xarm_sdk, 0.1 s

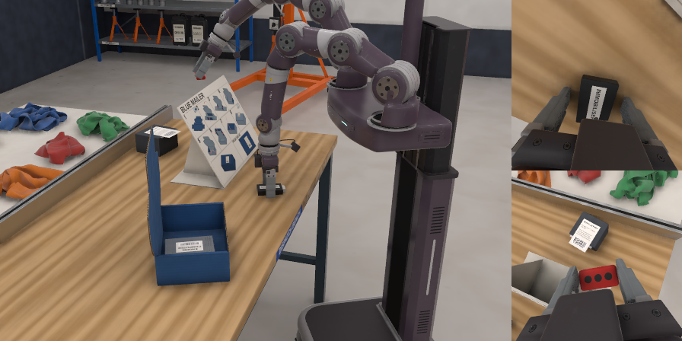R 518 -544 281, 56 2 -83, 4 -100 0, 61. L 344 -74 14, 0 1 -100, -8 -100 0, 84. Base. Camera 675 1562 821, -16 -90 -41, -98 18 -1
right.set_servo_cartesian([517.6, -544.3, 281.4, 179.9, -33.9, 2.6])
right.set_gripper_position(550)
left.set_servo_cartesian([343.6, -73.8, 14.5, -179.7, 0.2, -4.4])
left.set_gripper_position(756)
base.move(0.0, 0.0, 0.0)

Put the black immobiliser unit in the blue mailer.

right.set_servo_cartesian([517.7, -544.3, 281.4, 179.9, -34.0, 2.6])
right.set_gripper_position(461)
left.set_servo_cartesian([343.8, -72.8, 14.6, -179.8, 0.2, -4.4])
left.set_gripper_position(412)
base.move(0.1, -0.1, 0.0)
